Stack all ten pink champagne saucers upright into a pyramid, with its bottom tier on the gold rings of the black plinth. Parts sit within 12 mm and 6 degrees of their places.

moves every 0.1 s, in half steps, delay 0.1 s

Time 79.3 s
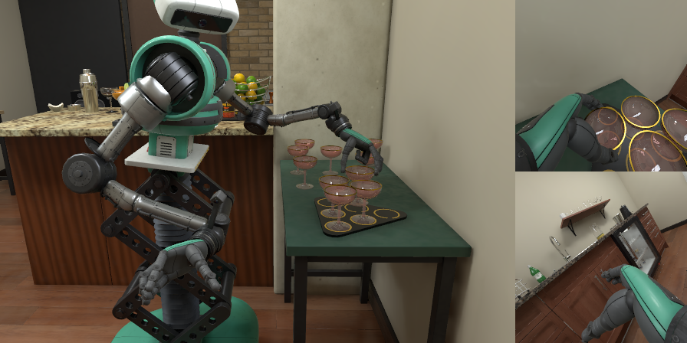C516 R467595398529519406407483468096t515488623i521606624m504606625r487607622l472604602e401564469 L576583533488587452402498522082t515501624i524404625m506404626r490458556l478458551e500557622

L497516497t503482501i498513501m501506500r500499499
L500512500
L500506500
hold
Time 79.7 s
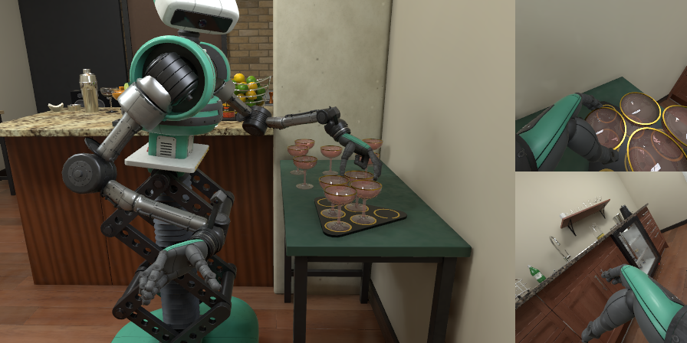C516 R467595398529519406407483468096t515488623i521606624m504606625r487607622l472604602e401564469 L576586533488587451402499522082t517501625i523404625m506404626r490457556l478458551e499559622

Lt500482501m501506500
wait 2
Lt500491501i499506501m501503500
L500498500t501500500i500499500m499500500
Lt500501500m500499500
Lt500501500i500499500m500498500
Lt500501500i500498500m500498500
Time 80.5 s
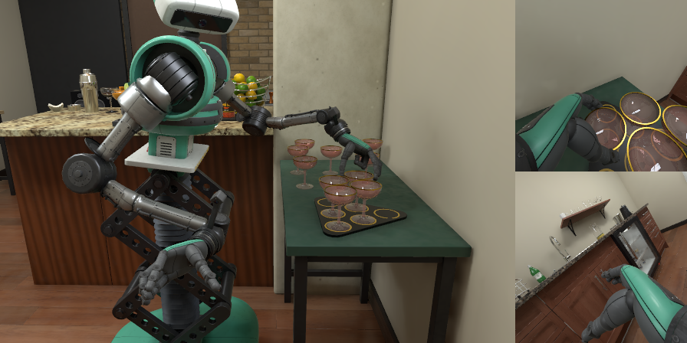C516 R467595398529519406407483468096t515488623i521606624m504606625r487607622l472604602e401564469 L575586533488587451402499522086t517504624i523402625m506403626r490457555l478458551e499559622

Lt500502500i500497500m500497500
Lt500507499i500497501m500493500r500501504l500501503
Lt499506500i500497501m500495500
Li500497500r500502506l501502506
L500498500t499500500r500501504l500501503
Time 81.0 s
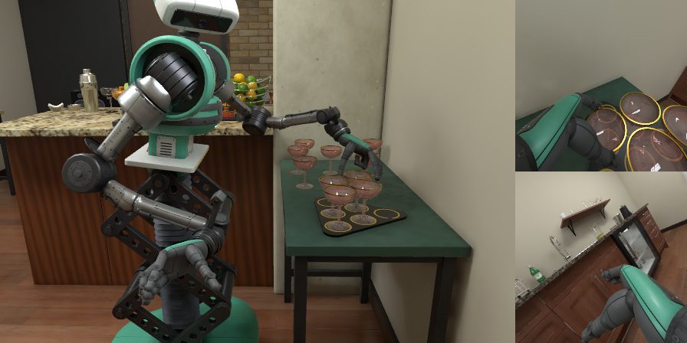C516 R467595398529519406407483468096t515488623i521606624m504606625r487607622l472604602e401564469 L575586533488587451402499522096t516510624i524397625m506396626r490458559l478459553e499559622

L500490500t499501500i500497499m500497500r500500504l500500503
L502478504t499502499r500500502l500500502
L506466515r500500502
L510456526r500500502
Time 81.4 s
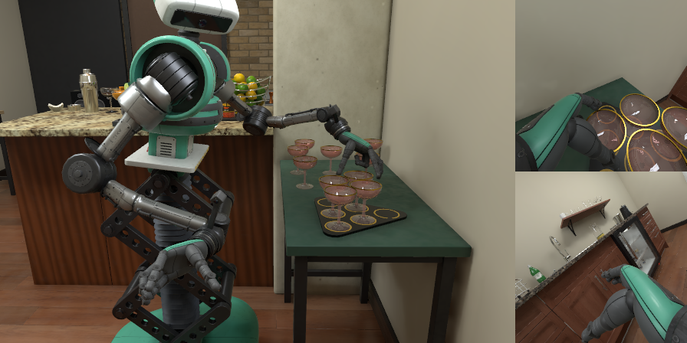C516 R467595398529519406407483468096t515488623i521606624m504606625r487607622l472604602e401564469 L576584533488587451402499521096t515512623i524395624m506394626r490459564l478460557e499558622

L515452545r500500502l501500501
L521454563500498500500r500501501
L528466580502494501500r500501501
L532480591502490501500l500501501
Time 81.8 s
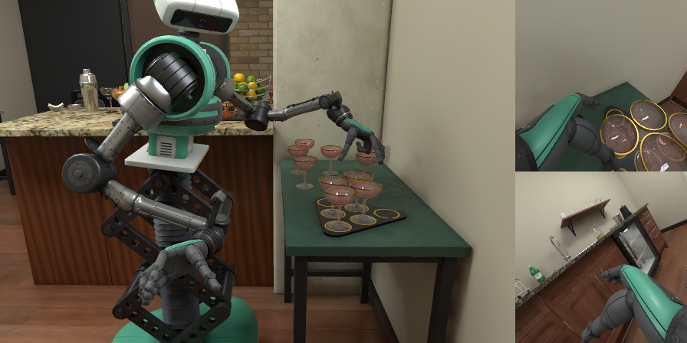C516 R467595398529519406407483468096t515488623i521606624m504606625r487607622l472604602e401564469 L579575542488587451402499521096t515512623i524395624m506393626r490459566l479460559e500554627

L533492596503486500500
L531500598501484498500
L531506598501484498500e481482533
L533510596503486500500e483482530
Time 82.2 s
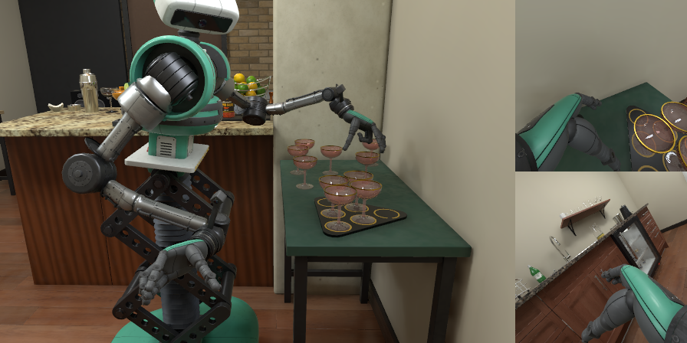C516 R467595398529519406407483468096t515488623i521606624m504606625r487607622l472604602e401564469 L586572563493587452401498511096t515512623i524395624m506393626r490460566l479461560e496550634

L533512596504484498500
L533514596503484500500
L531514592503486500500
L528512582503490500500
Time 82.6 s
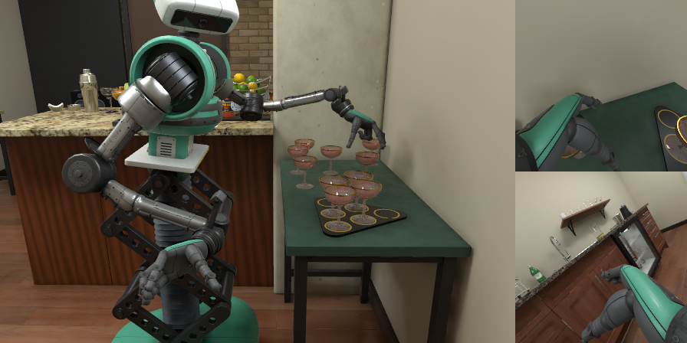C516 R467595398529519406407483468096t515488623i521606624m504606625r487607622l472604602e401564469 L594575584499588453400499500096t515512623i524395624m506393626r490460566l479461560e493547640

L523512570501492498500
L519510556
L514508543
L510502529
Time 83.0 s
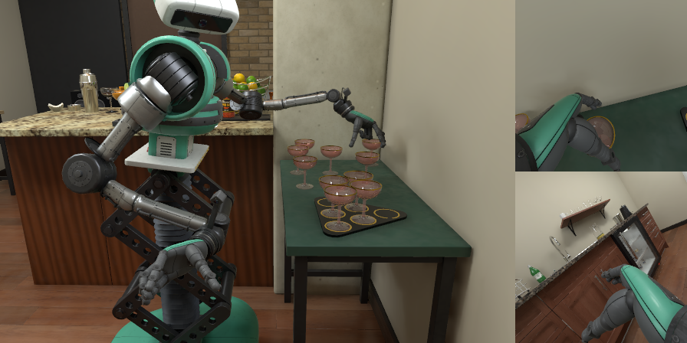C516 R467595398529519406407483468096t515488623i521606624m504606625r487607622l472604602e401564469 L600578599502589454400499494096t515512623i524395624m506393626r490460566l479461560e493546641

L504502514
hold
hold
L498510499
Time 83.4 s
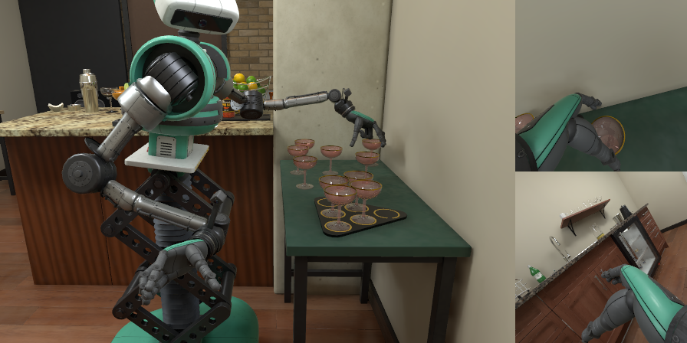C516 R467595398529519406407483468096t515488623i521606624m504606625r487607622l472604602e401564469 L601578603502589454400500494096t515512623i524395624m506393626r490460566l479461560e493545641

L498522499503498500500
L500530500
L500532500
L500530500
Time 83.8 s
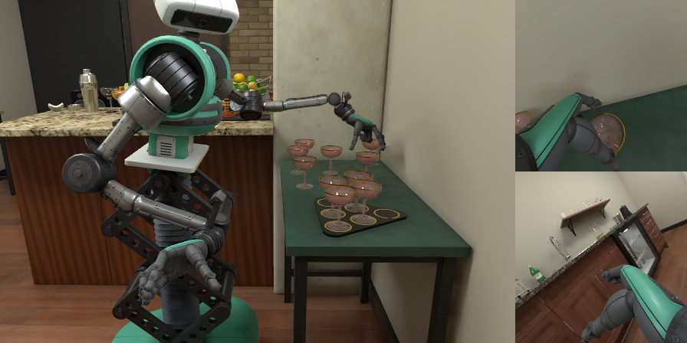C516 R467595398529519406407483468096t515488623i521606624m504606625r487607622l472604602e401564469 L601582603503589455400500493096t515512623i524395624m506393626r490460566l479461560e493547641

L498526499t500493502i500503501m500503500
L498520499t500488502i500508501m500509500
L500514500t500486502i500511501m500512500
Li500511500m500511500
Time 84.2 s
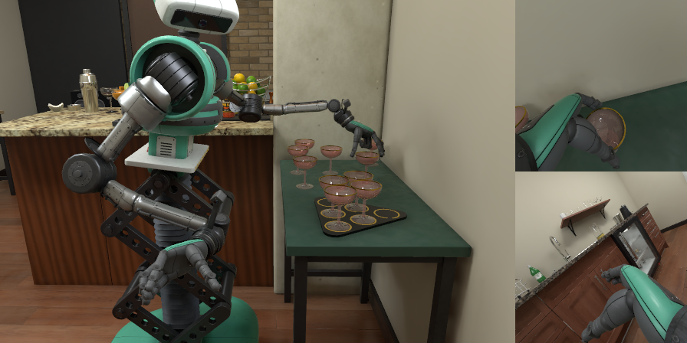C516 R467595398529519406407483468096t515488623i521606624m504606625r487607622l472604602e401564469 L601588603503589455400500493093t515507624i523399626m506397626r490460566l479461560e492549640

Lt500500501i500499500m500499500
Lt499494502i500501501m501500500r500499498l500499498
Lt499489502i499505502m500504500r500500497l501500497
Lt500486502m500506500l501499497
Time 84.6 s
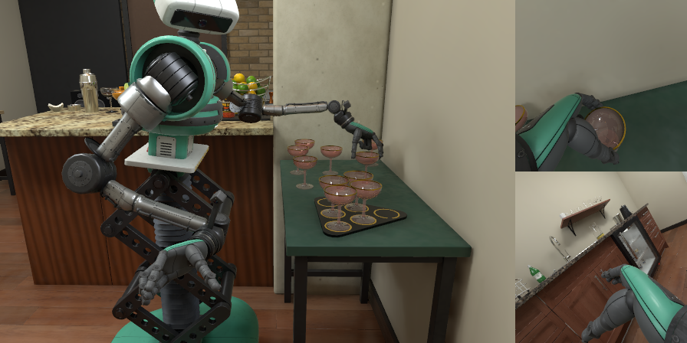C516 R467595398529519406407483468096t515488623i521606624m504606625r487607622l472604602e401564469 L601589603503589455400500493087t515504625i524402626m506402626r490460566l478461559e492549639

Li499508501m500507500r500500497l501499497
Lr500500497
Lr500500497l500500498
Lr500500497l500500498
L500494500l500500498
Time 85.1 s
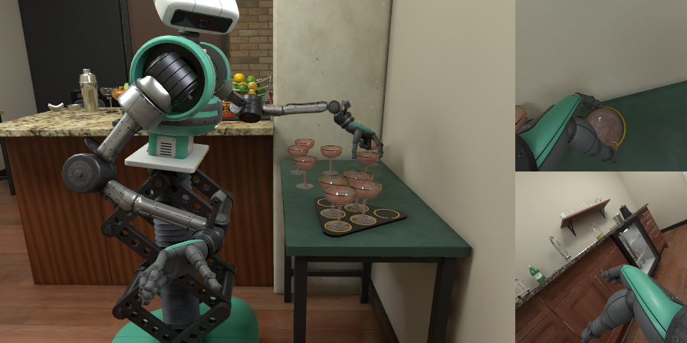C516 R467595398529519406407483468096t515488623i521606624m504606625r487607622l472604602e401564469 L601589603503589455400500493084t515502626i524403626m506403625r491460561l479460555e492549639

L500488497r500499497l500499498
L499474489
L499462479
L501450464500496500500i500507501r499499499l500499499
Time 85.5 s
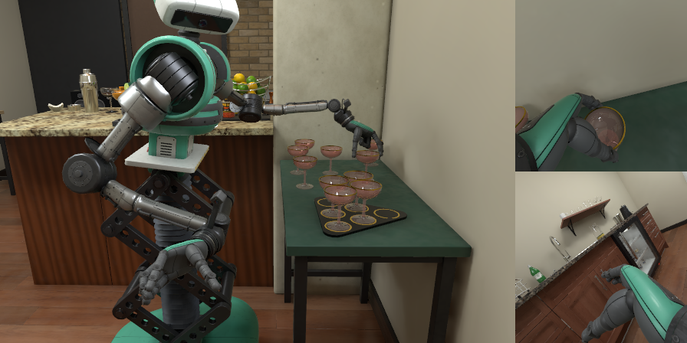C516 R467595398529519406407483468096t515488623i521606624m504606625r487607622l472604602e401564469 L601586602503589455400500493084t515502626i524403626m506403625r491459558l479459552e492548640

L501442452500492500500
L499438438500484500500
L498442429500474500500r500499499l500500499e520492488
L498456426500468500500
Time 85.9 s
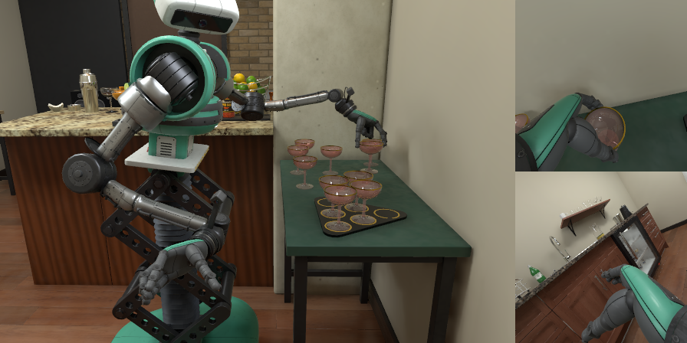C516 R467595398529519406407483468096t515488623i521606624m504606625r487607622l472604602e401564469 L601575592506589455401500486084t515502626i524403626m506403625r490458557l478458551e495547639

L498470429500464500500
L497484431499464502500
L497490431499464502500
L497494431500464500500
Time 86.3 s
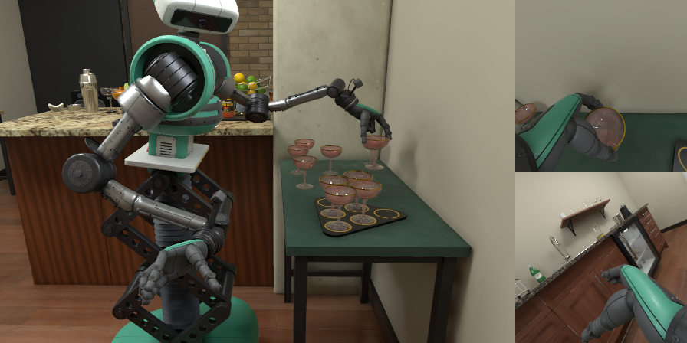C516 R467595398529519406407483468096t515488623i521606624m504606625r487607622l472604602e401564469 L601568577517589458408500461083t515502626i524403626m506403625r490458556l478458551e500548632

L498496429500464500500
L498500429500462500500
L498502429500462500500
L496504429500464500500e535500423
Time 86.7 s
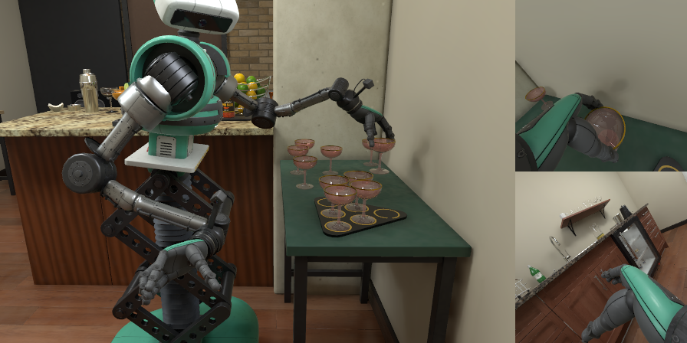C516 R467595398529519406407483468096t515488623i521606624m504606625r487607622l472604602e401564469 L601567562529589464422500437083t515502626i524403626m506403625r490458556l478458551e507551618

L496506429502464501500e532494420
L497508431502464501500
L498508429500464500500t502488501i499506501r500499500
L497512428500464500500
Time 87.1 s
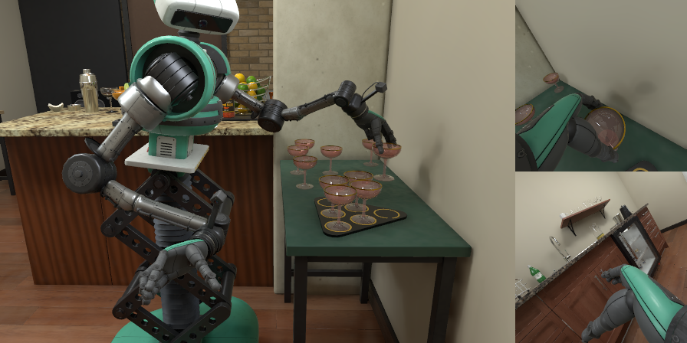C516 R467595398529519406407483468096t515488623i521606624m504606625r487607622l472604602e401564469 L600568547537589474443500418083t515502626i524403626m506403625r490458556l478458551e514551600

L497512425500466500500
L498516421500468500500e514454403
L498520421500472500500e515436409
L499520432501480498500e506442420
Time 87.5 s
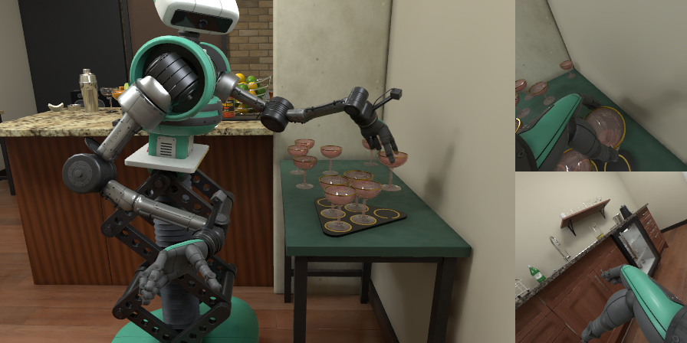C516 R467595398529519406407483468096t515488623i521606624m504606625r487607622l472604602e401564469 L600572531543589484466499406083t516501625i524403626m506403625r490457556l478458551e517545578

L498524449500488500500e499456435
L498522470e496474458
L500518484t499489502i499507501e495488478
L499512494e499496492
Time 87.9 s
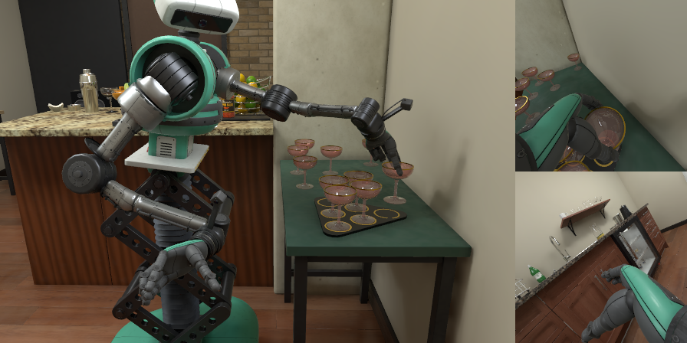C516 R467595398529519406407483468096t515488623i521606624m504606625r487607622l472604602e401564469 L600577519545589489477500403083t516501625i524403626m506403625r490457556l478458551e517535564

L500502500500500500500t500486501i499508501m500508500
hold
hold
L494504501
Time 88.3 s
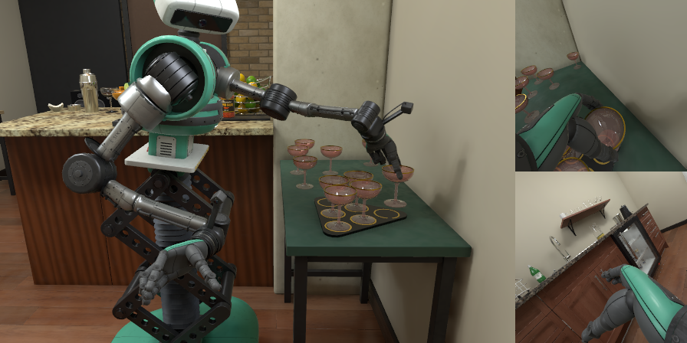C516 R467595398529519406407483468096t515488623i521606624m504606625r487607622l472604602e401564469 L600578518544589489477500403082t515501625i524404626m506404626r490457556l478458551e517534562

L489510501
L485516503e503510518
L483520505502502501500e506508521
L487520503e504506514
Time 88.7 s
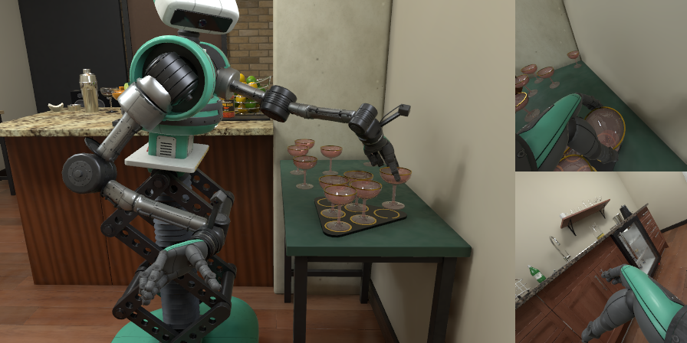C516 R467595398529519406407483468096t515488623i521606624m504606625r487607622l472604602e401564469 L598581519544589489476500403082t515501625i524404626m506404626r490457556l478458551e517536564

L490520502e501504508
L494516501e500502503
L497514500
L499510502
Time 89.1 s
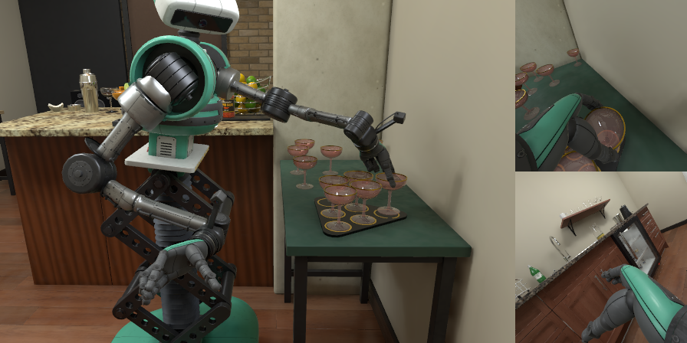C516 R467595398529519406407483468096t515488623i521606624m504606625r487607622l472604602e401564469 L596585519544589489475500403082t515501625i524404626m506404626r490457556l478458551e517537567

L500504500e503492500
L500502500
hold
hold
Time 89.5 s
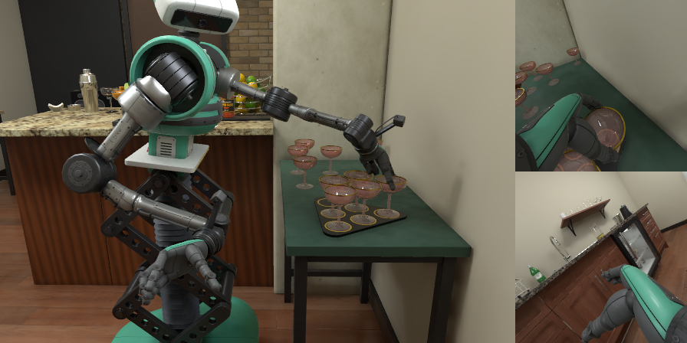C516 R467595398529519406407483468096t515488623i521606624m504606625r487607622l472604602e401564469 L596587519544589489475500403082t515501625i524404626m506404626r490457556l478458551e518536566

hold
L502498501t500490501i499506501m500505500
Lt500497500i500502500m500502500
L500498500t500501500i500499500m500499500
Li500498500m500498500
Lt500501500i500498500m500498500
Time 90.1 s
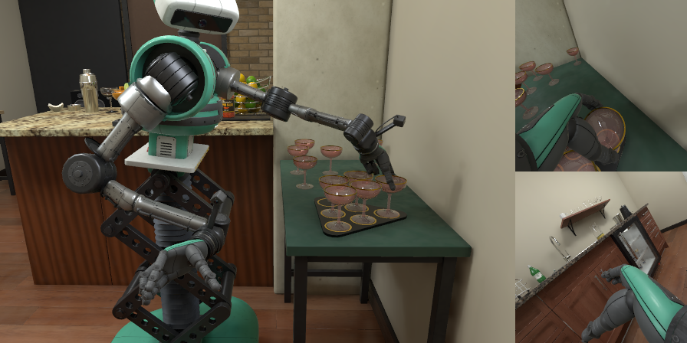C516 R467595398529519406407483468096t515488623i521606624m504606625r487607622l472604602e401564469 L596587519544589489475500403086t515504625i524402626m506403626r490457556l478458551e518536566

Lt500501500i500498500m500497500
L500498500t500505499i500496500m500494500r500501501l500501501
Lt500505499i500496500r500500503
Lt500504499r500501504l501502505
L500498500i500499500r500503505l501501504e505492504
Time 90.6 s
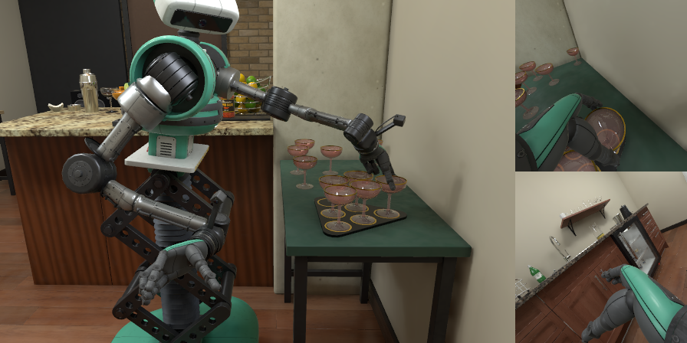C516 R467595398529519406407483468096t515488623i521606624m504606625r487607622l472604602e401564469 L596587519544589489475500403096t515508624i524397625m506397626r490458557l478459551e518536566

L499490502t500503499i500496499m501497500r500502506l501502504e508488506
L501480506r500501505l500501504e508486512
L503468513l500500504
L504460527t500501500l500500502
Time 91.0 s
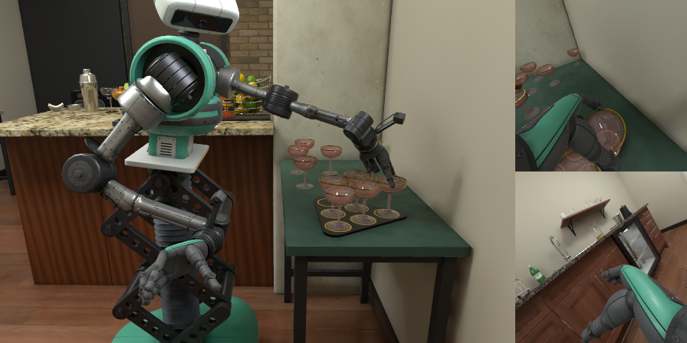C516 R467595398529519406407483468096t515488623i521606624m504606625r487607622l472604602e401564469 L596585520544589489475500403096t515511623i524396625m506394626r490460564l479461557e519534568

L509460549r500500501
L514466571
L516476588l500500501
L517486599498500499500e507498593
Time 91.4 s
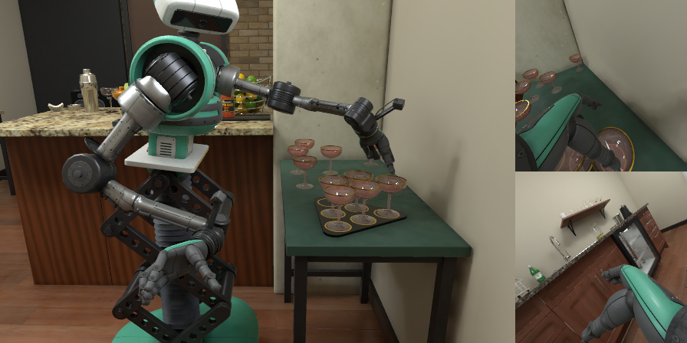C516 R467595398529519406407483468096t515488623i521606624m504606625r487607622l472604602e401564469 L598576530544589489475500403096t515512623i524396625m507394626r490460566l478461559e522532579

L519494603498500496500e500498595
L518494605e494500590
L516498604500500497500e487502585
L519496603499500494500e481500583
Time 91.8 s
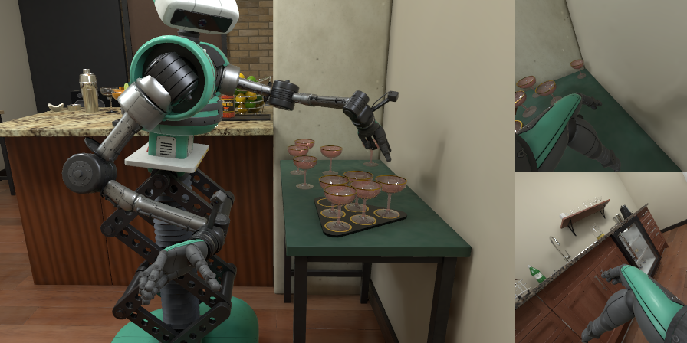C516 R467595398529519406407483468096t515488623i521606624m504606625r487607622l472604602e401564469 L602574552545588488475500403096t515512623i524396625m507394626r490460566l478461560e522532600

L519496603498500493500e478498578
L516496604498500493500e475496575
L516496604499500494500e472494570
L518498605499500494500e469494563
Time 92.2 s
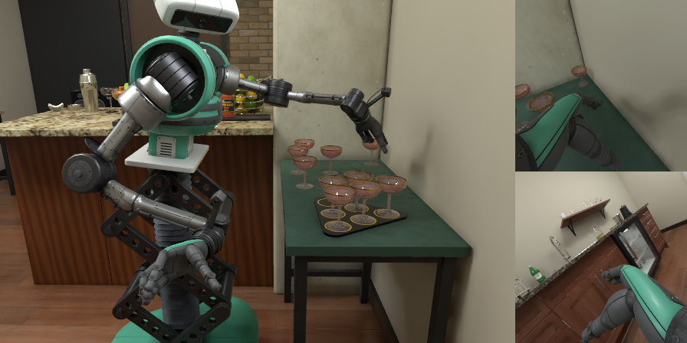C516 R467595398529519406407483468096t515488623i521606624m504606625r487607622l472604602e401564469 L606574574549586487475500403096t515512623i524396625m507394626r490460566l478461560e518532617

L518496605499500494500e468492559
L516496604499500494500e469492554
L516496604498500493500e470492550
L516496604498500493500
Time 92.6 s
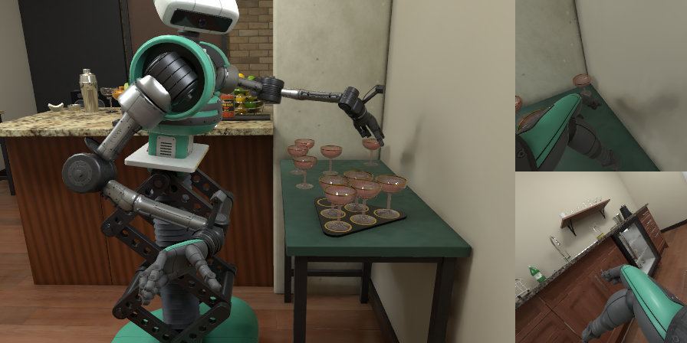C516 R467595398529519406407483468096t515488623i521606624m504606625r487607622l472604602e401564469 L610573597552584486475500403096t515512623i524396625m507394626r490460566l478461560e511530630

L516498604499498494500
L516500604499498494500
L518502605499500494500
L518504605498500493500e480490525
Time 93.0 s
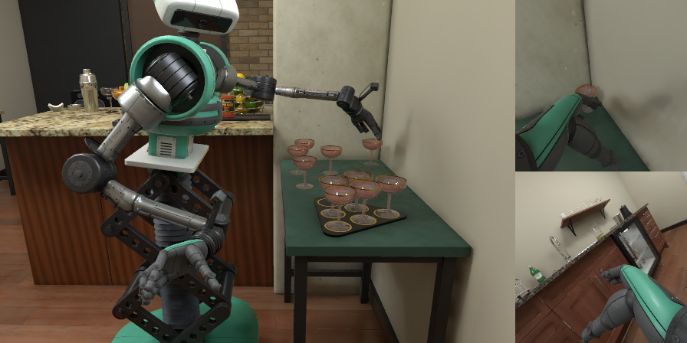C516 R467595398529519406407483468096t515488623i521606624m504606625r487607622l472604602e401564469 L615573620556582486475500403096t515512623i524396625m507394626r490460566l478461560e505529639

L516508604
L516510601498500496500
L515514595
L515514587500500497500
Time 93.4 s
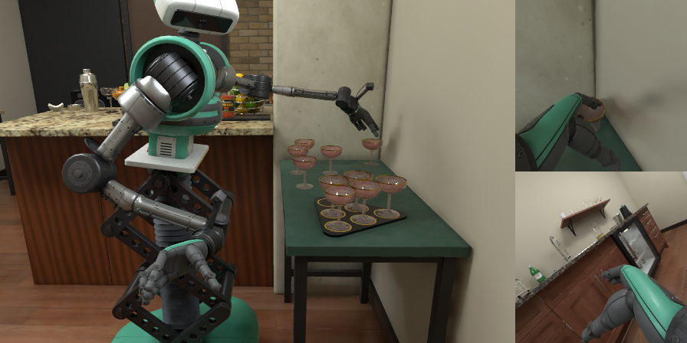C516 R467595398529519406407483468096t515488623i521606624m504606625r487607622l472604602e401564469 L619574642559579484475499403096t515512623i524396625m507394626r490460566l478461560e501528643

L512514571
L509512556
L506508541501498498500
L504506527
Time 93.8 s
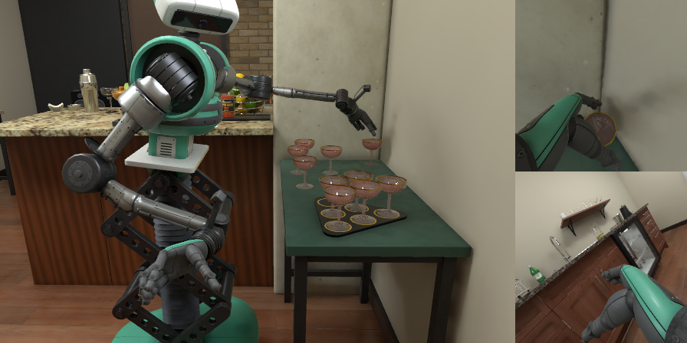C516 R467595398529519406407483468096t515488623i521606624m504606625r487607622l472604602e401564469 L622577658559579484475499403096t515512623i524396625m507394626r490460566l478461560e502529642

L503504513
L500500503
hold
hold
L500510500
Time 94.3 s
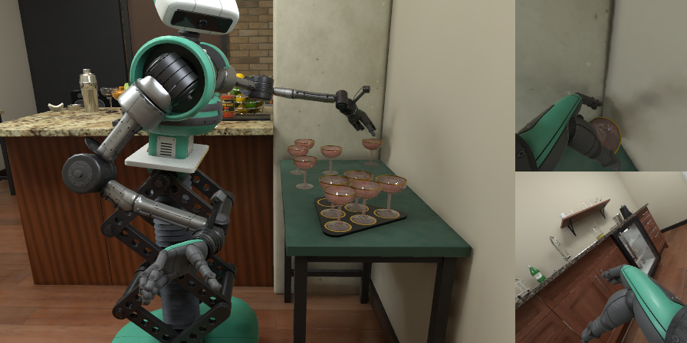C516 R467595398529519406407483468096t515488623i521606624m504606625r487607622l472604602e401564469 L622578662560578485475500403096t515512623i524396625m507394626r490460566l478461560e503529641

L500522500e504500495
L497530500
L499532502
L500534500
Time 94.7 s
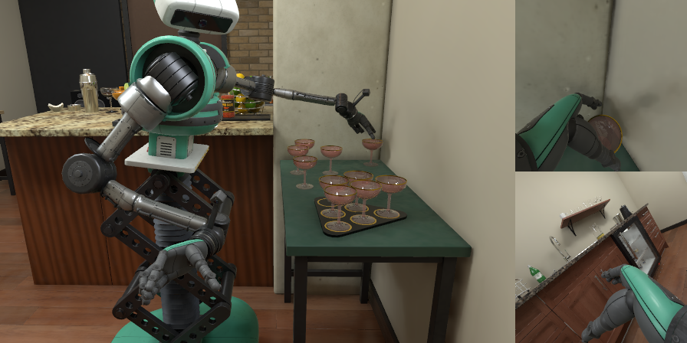C516 R467595398529519406407483468096t515488623i521606624m504606625r487607622l472604602e401564469 L622582662560578485475500403096t515512623i524396625m507394626r490460566l478461560e503530640

L500528500t500498501i500503501m500503500
L498520499t500492502i500509501m500508500
L498512499t500489501i500511500m500511500
L500504500t500488500i500509499m500511499
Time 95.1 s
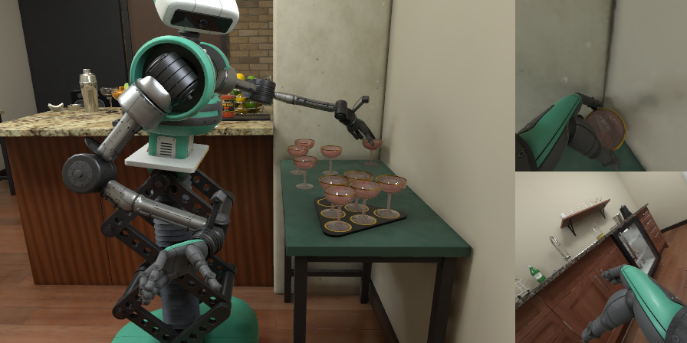C516 R467595398529519406407483468096t515488623i521606624m504606625r487607622l472604602e401564469 L622589662560578485475500403095t515509624i524400626m507397626r490460566l478461560e504533638

L500502500t500499500i500497500m500499500
Lt500494502i499500501m500499500r500500498l501499498
Lt500487503i499505502m500503501r500500497
Lt500485502m500506500l501500497
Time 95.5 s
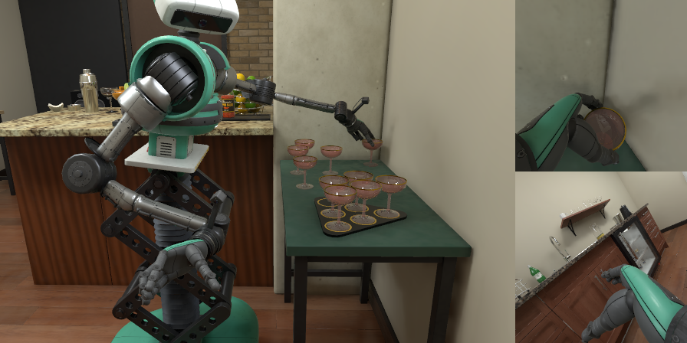C516 R467595398529519406407483468096t515488623i521606624m504606625r487607622l472604602e401564469 L622589662560578485475500403086t516504625i524402626m507402625r490460566l479461559e504533638

Lt500486501i500509501m500508500r500500497l501500497
Lt499487501r500500497
Li499509501r500500497l500500498
Lt499486501i499508501r500500497l500500498
L500496497
